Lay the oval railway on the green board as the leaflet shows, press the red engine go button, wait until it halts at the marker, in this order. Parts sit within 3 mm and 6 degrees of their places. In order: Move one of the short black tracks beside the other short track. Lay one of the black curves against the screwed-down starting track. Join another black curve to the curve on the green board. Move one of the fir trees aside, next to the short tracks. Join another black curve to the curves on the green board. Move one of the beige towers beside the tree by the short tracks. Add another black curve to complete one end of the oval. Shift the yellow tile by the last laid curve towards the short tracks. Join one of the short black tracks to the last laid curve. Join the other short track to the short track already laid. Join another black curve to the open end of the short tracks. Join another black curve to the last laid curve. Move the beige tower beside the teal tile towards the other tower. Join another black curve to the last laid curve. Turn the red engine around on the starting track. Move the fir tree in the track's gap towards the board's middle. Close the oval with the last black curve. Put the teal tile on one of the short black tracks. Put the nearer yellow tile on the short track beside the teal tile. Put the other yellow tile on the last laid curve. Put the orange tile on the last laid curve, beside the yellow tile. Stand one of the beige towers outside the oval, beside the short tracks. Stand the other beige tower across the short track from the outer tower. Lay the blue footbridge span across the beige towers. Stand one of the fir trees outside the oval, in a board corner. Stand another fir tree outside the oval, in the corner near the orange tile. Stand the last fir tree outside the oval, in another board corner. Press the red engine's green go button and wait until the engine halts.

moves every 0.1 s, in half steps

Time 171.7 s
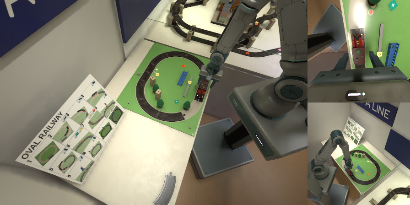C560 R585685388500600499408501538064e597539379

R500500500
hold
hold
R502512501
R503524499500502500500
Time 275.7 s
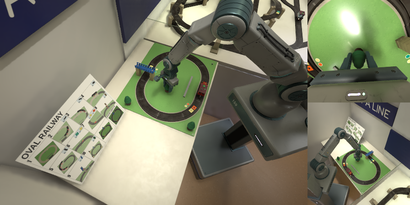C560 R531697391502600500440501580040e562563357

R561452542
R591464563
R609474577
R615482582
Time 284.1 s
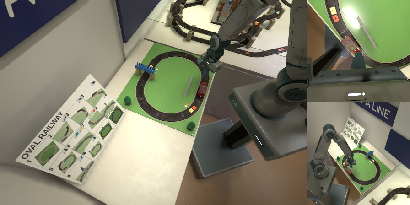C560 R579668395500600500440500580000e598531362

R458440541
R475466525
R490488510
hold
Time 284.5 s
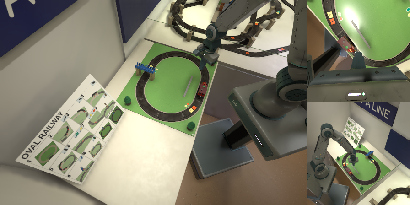C560 R575662400501600499440501580000e599529358

hold
hold
hold
hold
hold
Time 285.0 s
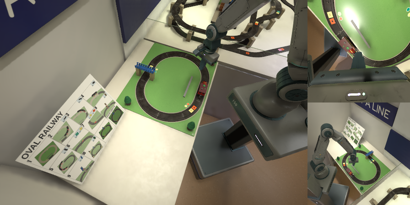C560 R575662400500600500440501580000e599529358

hold
hold
hold
hold
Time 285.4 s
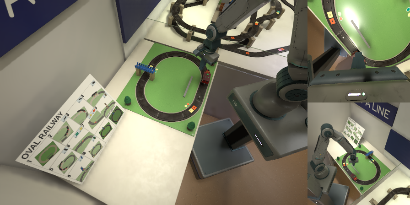C560 R575662400500600500440501580000e599529359

hold
hold
hold
hold
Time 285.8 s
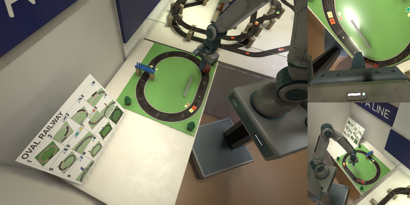C560 R575662400500600500440501580000e599529359

hold
hold
hold
hold
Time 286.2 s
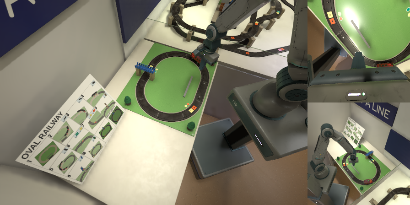C560 R575662400500600500440501580000e599529359

hold
hold
hold
R500500500500500500540
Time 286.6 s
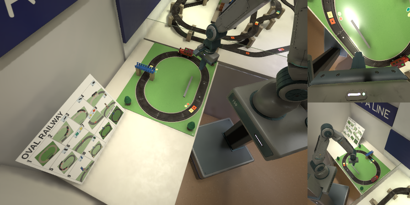C560 R575662400500600500440501580000e599529359

R500500500500500500540
R500500500500500500540
R500500500500500500533
hold
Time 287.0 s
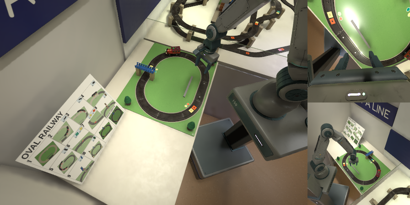C560 R575662400500600500440501580061e599529359

hold
hold
hold
hold
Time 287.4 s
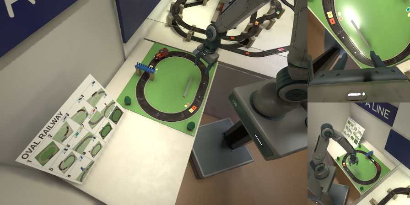C560 R575662400500600500440501580070e599529359

hold
hold
hold
hold
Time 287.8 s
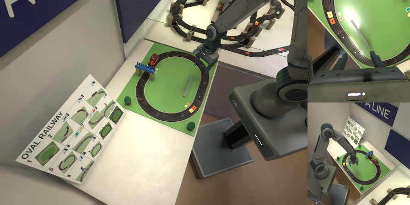C560 R575662400500600500440501580070e599529359

hold
hold
hold
hold
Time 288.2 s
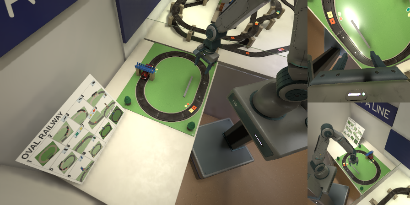C560 R575662400500600500440501580070e599529359

hold
hold
hold
hold
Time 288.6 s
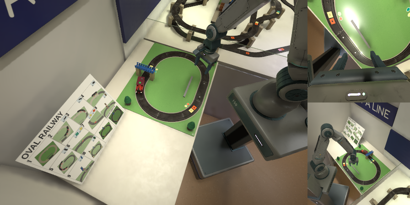C560 R575662400500600500440501580070e599529359

hold
hold
hold
hold
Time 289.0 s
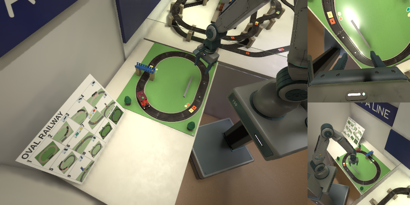C560 R575662400500600500440501580070e599529359

hold
hold
hold
hold
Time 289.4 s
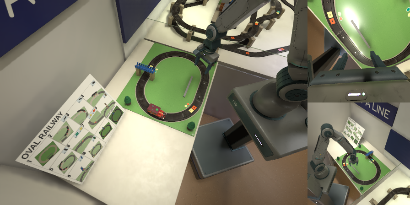C560 R575662400500600500440501580070e599529359

hold
hold
hold
hold
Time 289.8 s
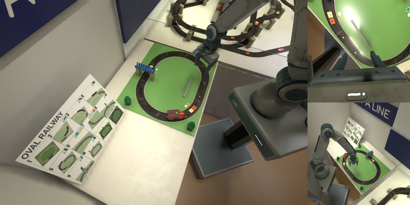C560 R575662400500600500440501580070e599529359

hold
hold
hold
hold
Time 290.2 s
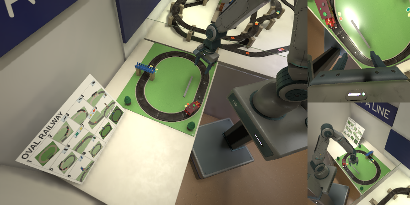C560 R575662400500600500440501580070e599529359

hold
hold
hold
hold
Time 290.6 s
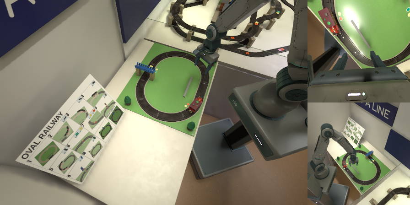C560 R575662400500600500440501580070e599529359

hold
hold
hold
hold
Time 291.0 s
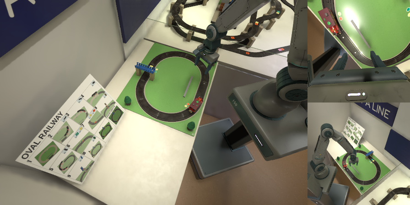C560 R575662400500600500440501580070e599529359

hold
hold
hold
hold
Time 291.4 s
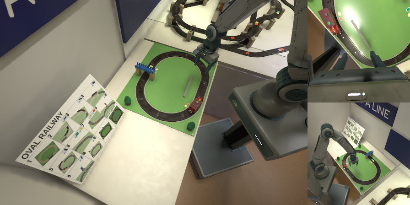C560 R575662400500600500440501580070e599529359

hold
hold
hold
hold
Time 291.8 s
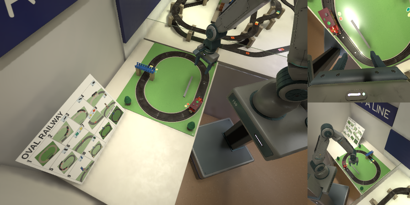C560 R575662400500600500440501580070e599529359

hold
hold
hold
hold
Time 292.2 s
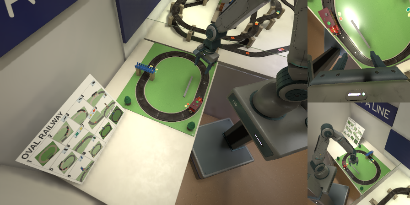C560 R575662400500600500440501580070e599529359

hold
hold
hold
hold
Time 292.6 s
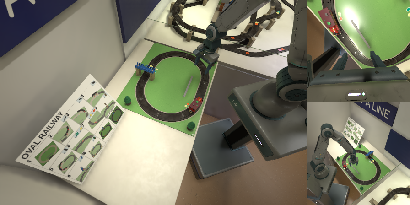C560 R575662400500600500440501580070e599529359

hold
hold
hold
hold
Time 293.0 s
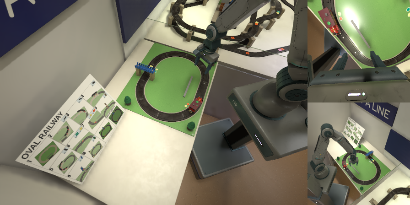C560 R575662400500600500440501580070e599529359

hold
hold
hold
hold
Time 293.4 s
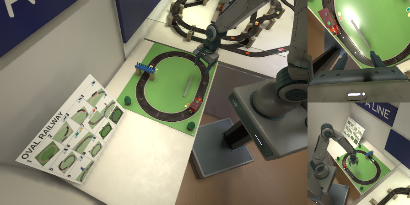C560 R575662400500600500440501580070e599529359

hold
hold
hold
hold
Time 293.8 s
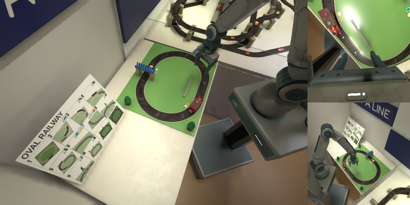C560 R575662400500600500440501580070e599529359

hold
hold
hold
hold
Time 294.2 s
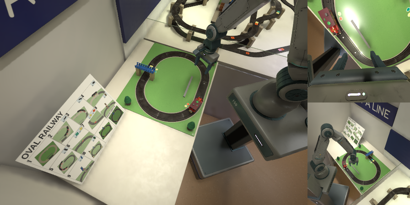C560 R575662400500600500440501580070e599529359

hold
hold
hold
hold
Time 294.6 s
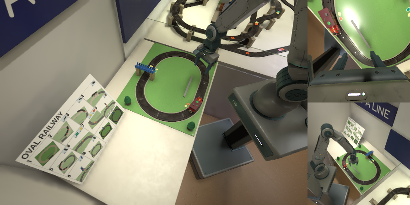C560 R575662400500600500440501580070e599529359

hold
hold
hold
hold
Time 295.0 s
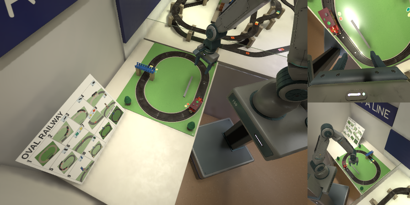C560 R575662400500600500440501580070e599529359

hold
hold
hold
hold
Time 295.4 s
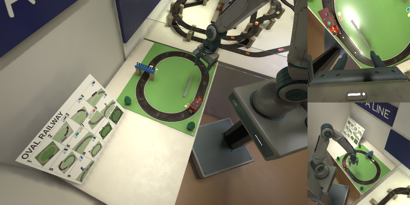C560 R575662400500600500440501580070e599529359

hold
hold
hold
hold
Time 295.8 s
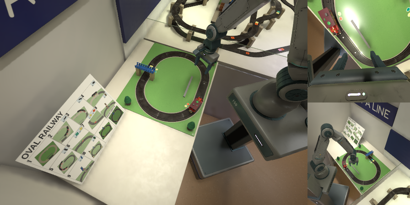C560 R575662400500600500440501580070e599529359

done
